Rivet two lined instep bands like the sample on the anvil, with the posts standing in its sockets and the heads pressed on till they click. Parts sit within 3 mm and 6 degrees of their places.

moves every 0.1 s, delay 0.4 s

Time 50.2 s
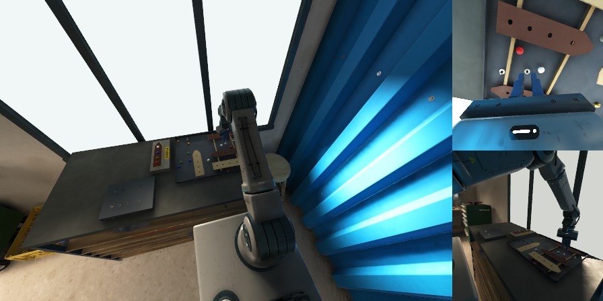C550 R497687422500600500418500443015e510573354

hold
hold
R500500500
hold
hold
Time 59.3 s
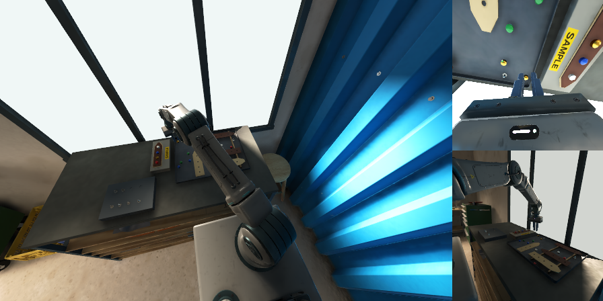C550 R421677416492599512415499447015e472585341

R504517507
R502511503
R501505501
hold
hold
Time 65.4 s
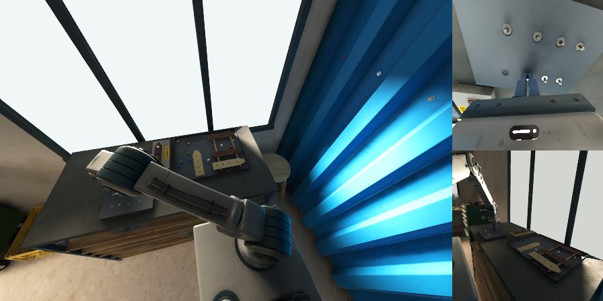C550 R375686334491598515414500449005e445577294

R501501500
hold
hold
R502501501500500499510
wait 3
R500497500
R500490500
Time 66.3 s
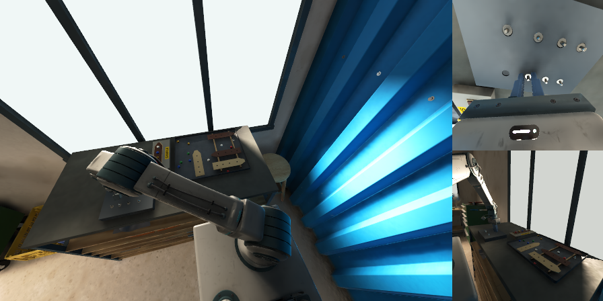C550 R375687334491598516414501449015e445577294

R505482504499499500500
R515478510499497500500e512479504
R528479519499493500500
R539486526499490499500
R546492532499488499500
R548497533498487499500
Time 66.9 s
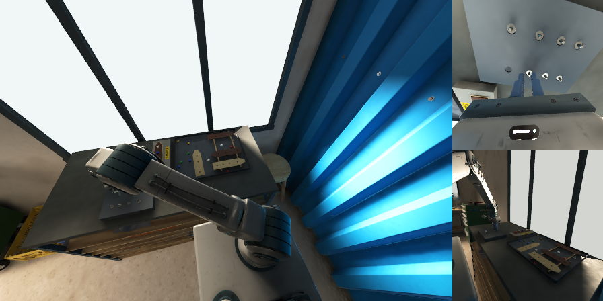C550 R376683335492598515414501449015e446575294

R548499532498487499500
R548500532499487499500
R547500532499487498500
R548499533499488498500
R548500533498488498500
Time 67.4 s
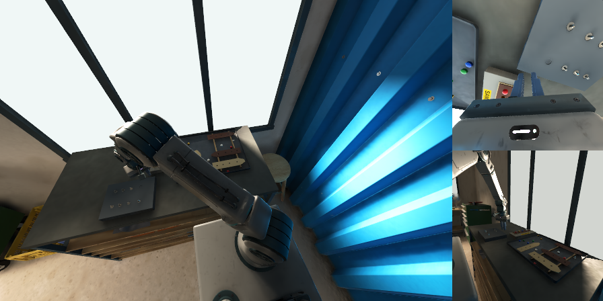C550 R398677350490599511426500433015e458562305

R548500533499487499500
R548500533499487499500
R548500533499488498500
R548500533499488498500
R548500533499487498500
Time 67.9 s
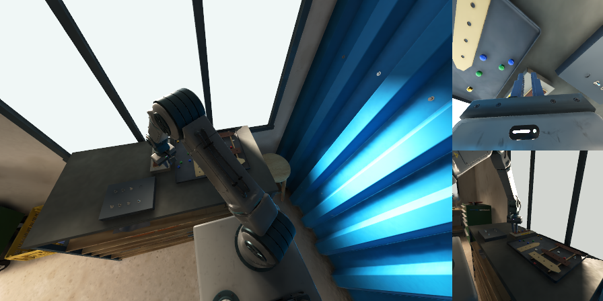C550 R422677367491599506443500418015e473557320

R549500533499487498500
R548500533499488498500
R548500532500488498500
R548500532500487498500
R548500532500487499500
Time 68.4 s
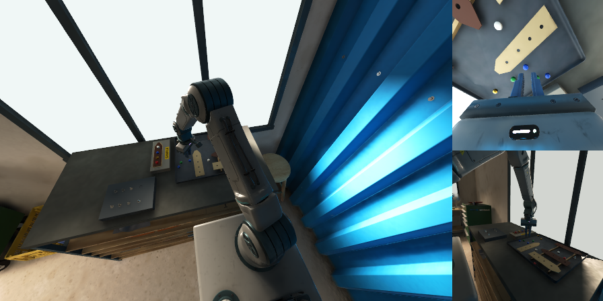C550 R444677382492600503461500408015e490556334

R548500533500488499500
R548500533500488498500
R548500533500487498500
R548500533500487498500
R548500532500487498500
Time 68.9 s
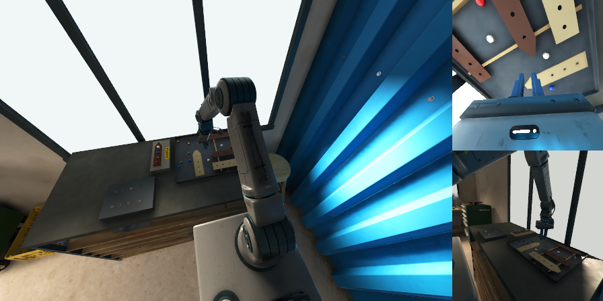C550 R468677399494600501483500401015e506559344

R547502532500488498500
R547506532500488498500
R542513529500489498500
R534521523501491499500
R521525515501494499500
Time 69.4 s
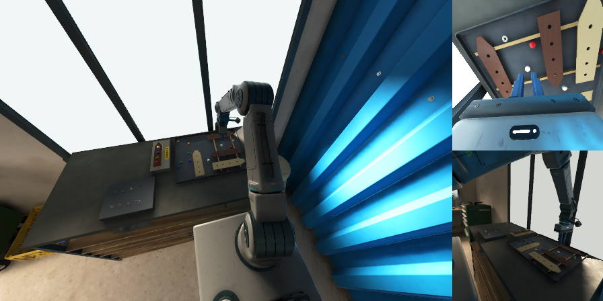C550 R495677418498600499508499400015e521566351

R510525507
R502520502
R500515500
R500510500
R500507500
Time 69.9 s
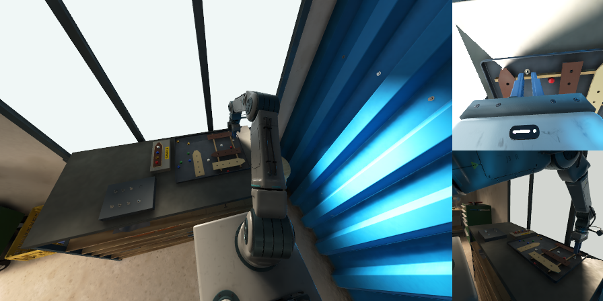C550 R512685430500600499523499403015e531578358

hold
R500501500
hold
hold
hold
